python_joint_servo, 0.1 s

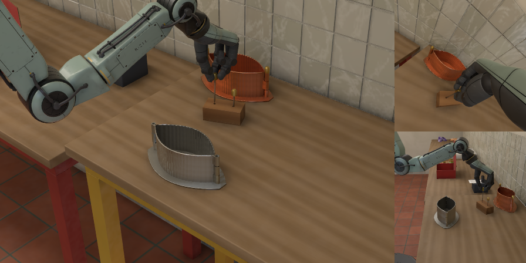R joints -7 16 100 6 -80 -9, 662 112 132, 1 0 -100, 96 29 1, 4, tips 19 43 148, 31 66 150, 8 66 149, -13 48 72. Torso joints 768. Camera 45 -1173 928, 33 76 -56, 91 -42 -3
arm.servo_j([-0.122, 0.282, 1.751, 0.103, -1.389, -0.156])
arm.gripper.move(0.004)
arm.move_thumb(0.019, 0.043, 0.148)
arm.move_index(0.031, 0.066, 0.150)
arm.move_middle(0.008, 0.066, 0.149)
arm.move_ring(-0.013, 0.048, 0.072)
torso.move(0.768)

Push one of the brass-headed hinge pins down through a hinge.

arm.servo_j([-0.109, 0.302, 1.814, 0.110, -1.482, -0.157])
arm.gripper.move(0.000)
arm.move_thumb(0.019, 0.047, 0.147)
arm.move_index(0.030, 0.063, 0.149)
arm.move_middle(0.008, 0.065, 0.148)
